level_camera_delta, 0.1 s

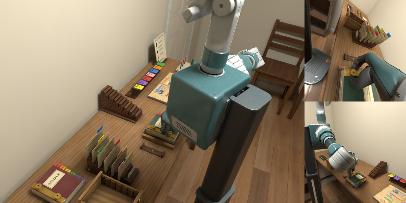R 167 878 931, 1 100 1, -77 1 -64, 28, tips 15 25 124, 24 68 125, 6 68 125, -10 39 64, -21 39 58. Base. Camera 955, 6 60 80, 100 -9 0

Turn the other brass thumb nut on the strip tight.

R500499498499453500500t500500500i500500500m500500500r500501502l500500501 B500500500
